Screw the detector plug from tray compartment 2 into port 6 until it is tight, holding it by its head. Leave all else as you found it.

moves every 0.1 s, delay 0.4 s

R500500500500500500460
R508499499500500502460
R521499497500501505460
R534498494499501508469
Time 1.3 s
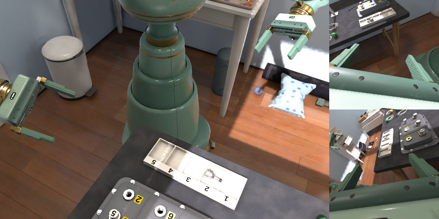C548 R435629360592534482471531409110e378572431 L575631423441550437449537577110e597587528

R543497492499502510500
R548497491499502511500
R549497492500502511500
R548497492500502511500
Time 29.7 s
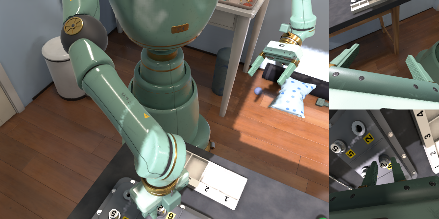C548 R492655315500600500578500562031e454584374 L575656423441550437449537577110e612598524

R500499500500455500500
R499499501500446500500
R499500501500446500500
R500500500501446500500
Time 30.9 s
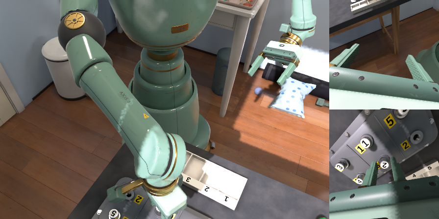C548 R492655315500600500434500575031e453581373 L575656423441550437449537577110e612598524

R500499500500446499500
R499499501500446499500
R500499500500446500500
R500500500501447500500
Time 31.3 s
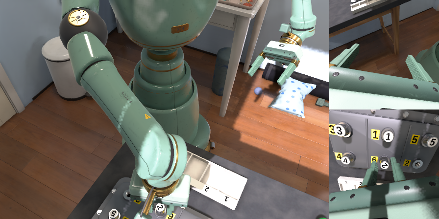C548 R492655315500600500400500505031e455580373 L575656423441550437449537577110e612598524

R500500501501446500500
R499499501500446500500
R499499500500446499500
R500499500501446499500
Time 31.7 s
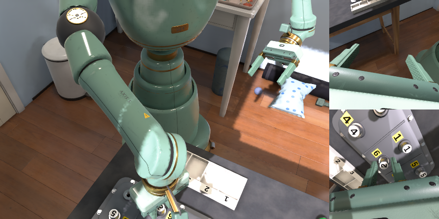C548 R492655314500600500426500432031e454579372 L575656423441550437449537577110e612598524

R500500500501446500500
R500499500500447500500
R499499500500447500500
R499499501501446500500
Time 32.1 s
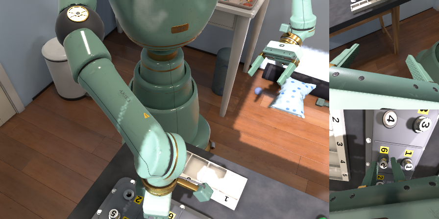C548 R492655315500600500497500400031e453578372 L575656423441550437449537577110e612598524

R500500501501446500500
R500500500501446500500
R500499500500450500500
R500499500500468499500
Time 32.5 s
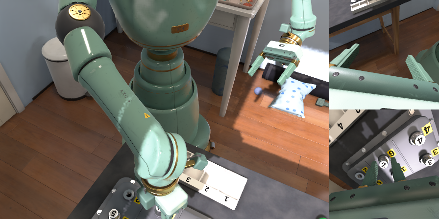C548 R492655315500600500569500428031e454577372 L575656423441550437449537577110e612598524

hold
R499500500500498500500
R500499501500500500469
hold
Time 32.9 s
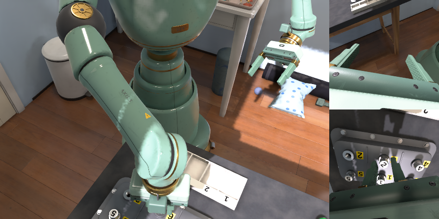C548 R492654315500600500600500494031e454576372 L575656423441550437449537577110e612598524

hold
R500500500
hold
hold
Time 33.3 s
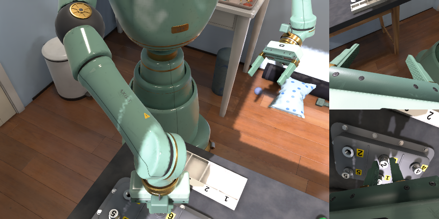C548 R492655315500600500600500498019e454576372 L575656423441550437449537577110e612598524

R500500500500522500500
R500500500500545501500e502505503
R500500500500554501500
R500500500499554500500
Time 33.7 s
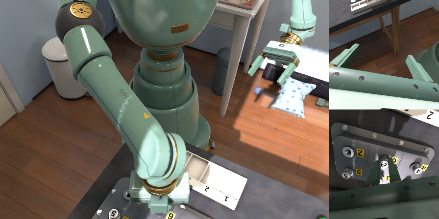C548 R492655315500600500600500498019e454576372 L575656423441550437449537577110e612598524

R500500500499554500500
R500500500499554500500
R501500500499554500500
R501500500499554500500
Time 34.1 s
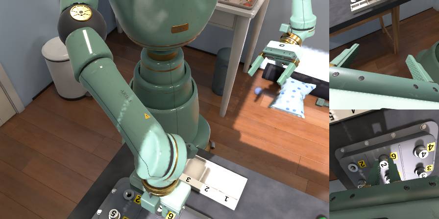C548 R492655315500600500580500440019e455577372 L575656423441550437449537577110e612598524

R501500500499554500500
R501500499499554500500
R501500499499554500500
R501500499499554500500
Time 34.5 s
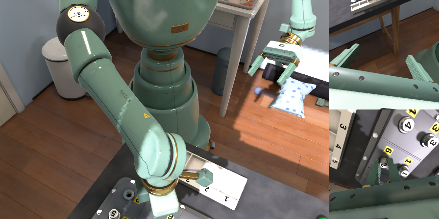C548 R492655315500600500513500401019e454578372 L575656423441550437449537577110e612598524

R501500499499554500500
R501500499499554500500
R500500499499554501500
R500500499499554501500
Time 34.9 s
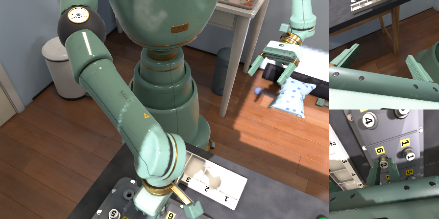C548 R492655315500600501438500422019e454579373 L575656423441550437449537577110e612598524

R500500499499554501500
R500500499499554500500
R500500499499554500500
R500500499499554501500
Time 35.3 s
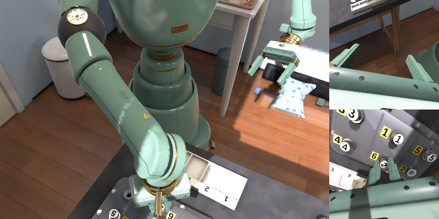C548 R492655315500600501400500490019e454579373 L575656423441550437449537577110e612598524

R500500499499554501500
R500500499499554500500e502506502
R500500499499554500500
R500500499499554500500
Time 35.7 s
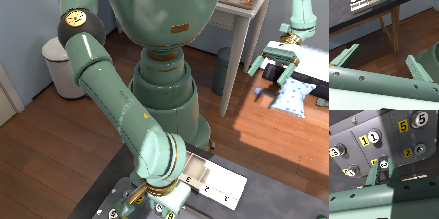C548 R492655315500600500423500564019e454580373 L575656423441550437449537577110e612598524

R500500499499554500500
R500500499500554500500
R500500500500554500500
R500500500499550500512
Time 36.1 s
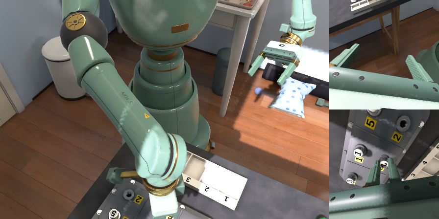C548 R492655315500600500493500600019e454582374 L575656423441550437449537577110e612598524

R500500500499532500500
R500500500500512500500
hold
R500499500
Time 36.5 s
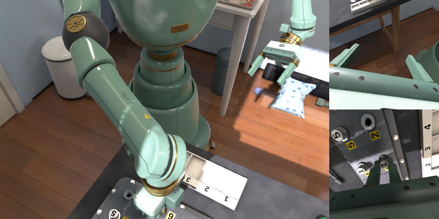C548 R492655315500600500566500575024e455583374 L575656423441550437449537577110e612598523

hold
hold
hold
R500500501500478500500
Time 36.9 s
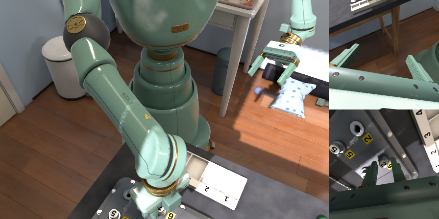C548 R492655314500600500579500561031e455583374 L575656423441550437449537577110e612598524

R499500501500456500500
R499499500500446500500
R500499500500446500500
R501499500500446500500
R500499500501446500500
R500499500501446500500
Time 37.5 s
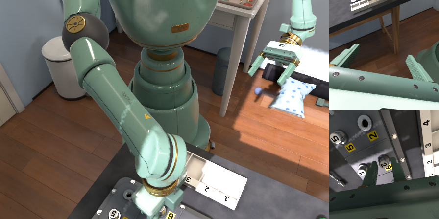C548 R492655315500600500556500583031e454583374 L575656423441550437449537577110e612598524

R500500501500446500500
R499500500500446499500
R499499500500446499500
R500499500500446500500
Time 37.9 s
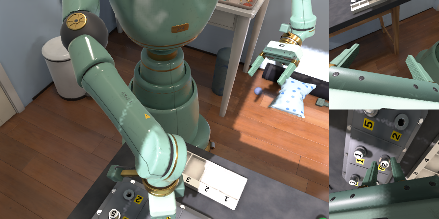C548 R492655315500600500480500598031e455581374 L575656423441550437449537577110e612598524

R500499501500446500500
R500500501501446500500
R499500500501446500500
R500499500500446500500
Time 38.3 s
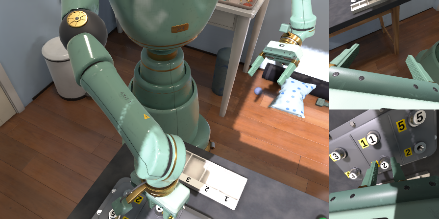C548 R492655314500600500416500554031e454580373 L575656423441550437449537577110e612598524

R500499500500446499500
R500499500501446499500
R500500500501446500500
R500499500500446500500
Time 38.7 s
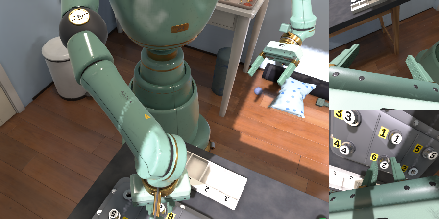C548 R492655315500600500403500477031e455579373 L575656423441550437449537577110e612598524

R499499500500446500500
R499499500500446499500
R500500501501446499500
R500500501501446500500
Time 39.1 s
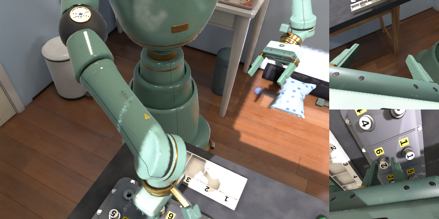C548 R492655315500600500449500414031e455578373 L575656423441550437449537577110e612598524

R500499500500446500500
R500499500500446500500
R499500500501446500500
R500500501501446500500e500502500
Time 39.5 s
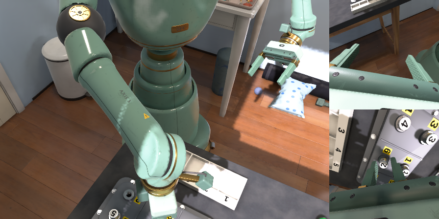C548 R492655315500600500526500403031e454577372 L575656423441550437449537577110e612598524

R500499501500450500500
R499499500500468500500
hold
hold
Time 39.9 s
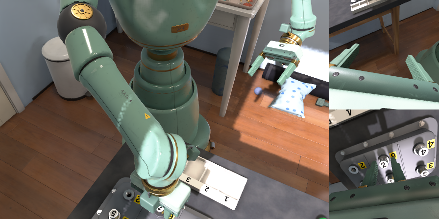C548 R492655314500600500587500452031e455577372 L575656423441550437449537577110e612598524

R500500501500500500469
hold
hold
hold
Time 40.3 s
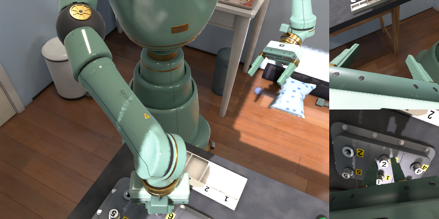C548 R492655314500600500600500498031e454577372 L575656423441550437449537577110e612598524

hold
hold
hold
hold
hold
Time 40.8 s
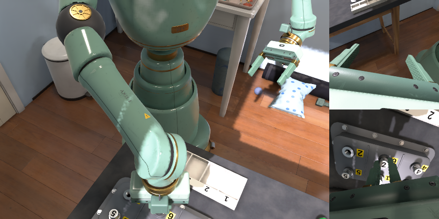C548 R492655315500600500600500498019e454577372 L575656423441550437449537577110e612598524

R499500500
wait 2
R499500500500523500500
R499500500500545500500
R499500500500554500500
R499500500499554500500
R500500500499554500500
R500500500500554500500
R500500500500554500500
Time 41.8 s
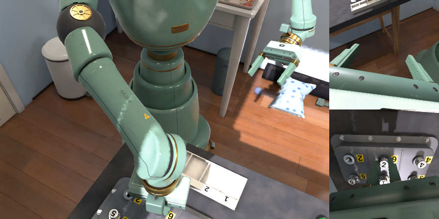C548 R492655315500600500594500466019e454577372 L575656423441550437449537577110e612598524

R500500500499554501500
R500500499499554501500
R500500499499554500500
R500500499499555500500
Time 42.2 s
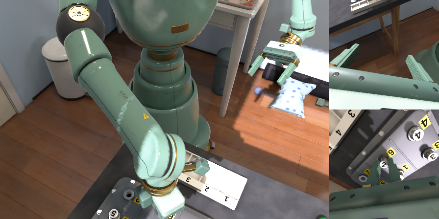C548 R492655315500600500541500409019e454578372 L575656423441550437449537577110e612598523

R500500499499554500500
R500500499499554501500
R500500499499554501500
R500500499499554501500
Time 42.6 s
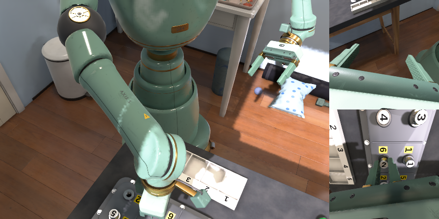C548 R492655315500600500464500407019e454578372 L575656423441550437449537577110e612598524

R500500498499554500500e500506502
R499500498499554500500
R499500498499554501500
R499500498499555501500
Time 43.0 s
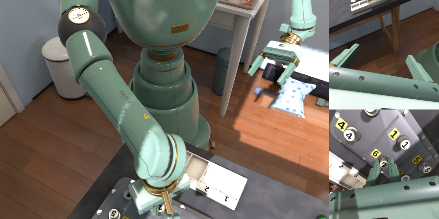C548 R492655315500600501408500462019e454579373 L575656423441550437449537577110e612598524

R499500499499555501500
R499500499499554501500
R499500499499554501500
R499500499499554501500
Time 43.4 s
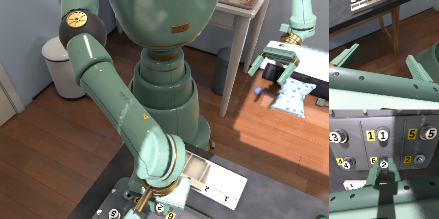C548 R492655315500600501408500539019e454581373 L575656423441550437449537577110e612598524

R499500499499554501500
R499500499499554501500
R499500499499554500500
R499500499499555500500
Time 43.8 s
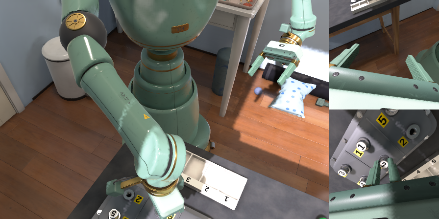C548 R492655315500600500465500594019e454582373 L575656423441550437449537577110e612598524

R499500500500551500512
R499500500500532500500
R500500500500512500500
hold
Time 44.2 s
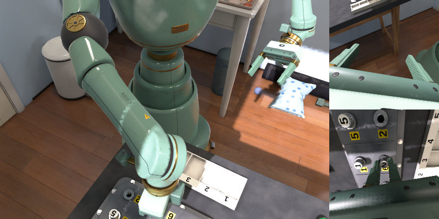C548 R492655315500600500543500590019e454583374 L575656423441550437449537577110e612598523

hold
hold
R499499500500477500500
R499499500500455500500
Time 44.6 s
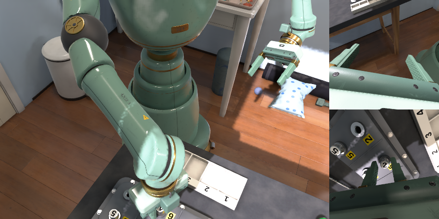C548 R492655315500600500580499559031e454583374 L575656423441550437449537577110e612598523

R500499500500446500500
R500499501500446500500
R500499501500446500500
R500500500500445500500
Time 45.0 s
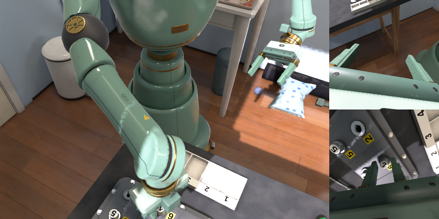C548 R492655315500600500572500569031e454583374 L575656423441550437449537577110e612598524

R500500500501446500500
R500499500501446500500
R500499500500446499500
R499500500500446499500
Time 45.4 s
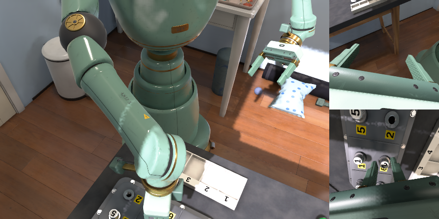C548 R492655315500600500501500600031e454582374 L575656423441550437449537577110e612598524

R499500501501446500500
R500499501501446500500
R501499500500446500500
R500499500500445499500
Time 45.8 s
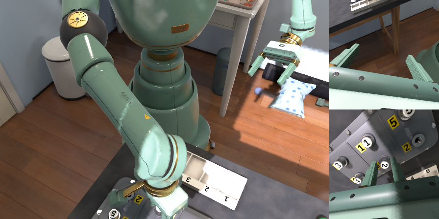C548 R492655314500600500429500570031e454581373 L575656423441550437449537577110e612598524

R500499500500445499500
R499500500500446500500
R499500500500446500500
R500499500501446500500
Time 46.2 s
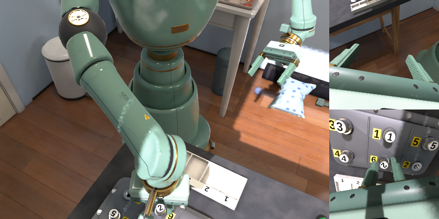C548 R492655315500600500400500498031e454580373 L575656423441550437449537577110e612598524

R500499500501446500500
R500499500501446500500
R500499500500446499500e499502501
R500500501500446499500
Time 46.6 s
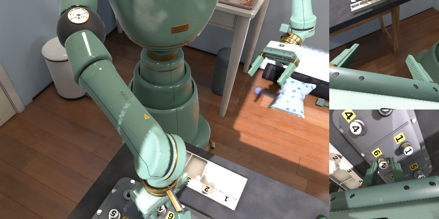C548 R492655315500600500432500426031e454579372 L575656423441550437449537577110e612598524

R499500501501445500500
R499500500501446500500
R500499500500446500500
R500499500500446500500
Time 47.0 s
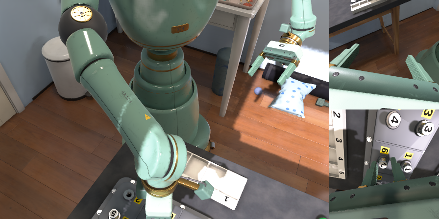C548 R492655314500600500506500400031e454578372 L575656423441550437449537577110e612598524

R500499501501445500500
R500500501501449500500
R500500500500468500500
hold
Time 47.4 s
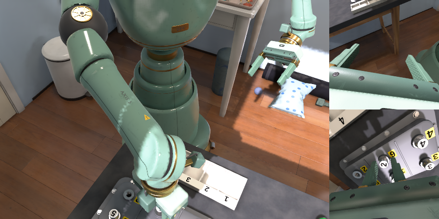C548 R492655314500600500576500435031e455578372 L575656423441550437449537577110e612598524

hold
R500499501500500500469
hold
hold
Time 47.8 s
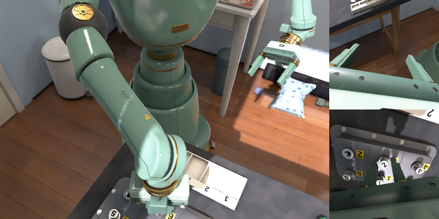C548 R492655314500600500600500496031e455577372 L575656423441550437449537577110e612598524

hold
hold
hold
R499499500500523500500
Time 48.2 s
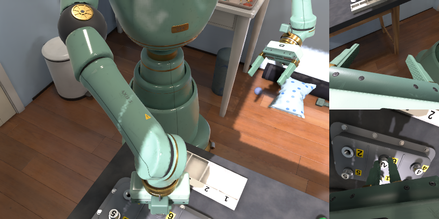C548 R492655314500600500600500498019e455577372 L575656423441550437449537577110e612598524

R499499500500545500500
R499499500500554500500
R500499500499554500500
R500499500499554500500
R500500500499554500500
R500500500499554500500
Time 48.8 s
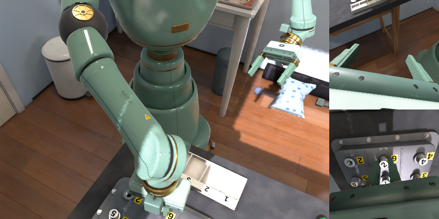C548 R492655315500600500590500457019e455577372 L575656423441550437449537577110e612598524

R500500500499555500500
R500500500500555500500
R500500499499554500500
R500500499499554501500
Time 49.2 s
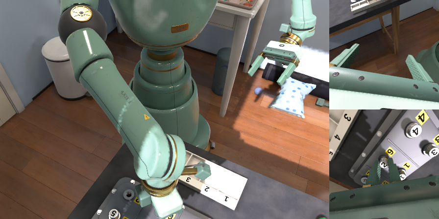C548 R492655315500600500532500405019e455578373 L575656423441550437449537577110e612598523

R500500499499554500500
R500500499499554500500
R500500498499555500500e500505501
R500500498499555501500
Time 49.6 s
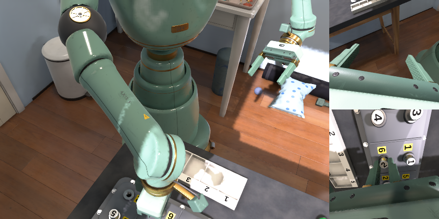C548 R492655315500600500454500411019e454578373 L575656423441550437449537577110e612598524

R500500498499555501500
R500500498499554501500
R499500498499554501500
R499500498499554501500
